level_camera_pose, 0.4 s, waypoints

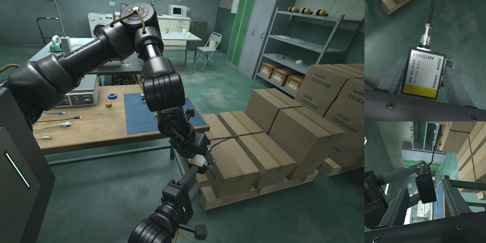R 76 444 339, 53 2 85, 28 94 -20, 52. L 97 433 413, 50 85 17, 76 -35 -54, 56. Camera 587, 5 58 82, 100 -8 0
R519611335553502585528594480052 L524608353550585517576465446056

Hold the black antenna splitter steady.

R519611336553502585528594480052 L525608352551585517577465446046
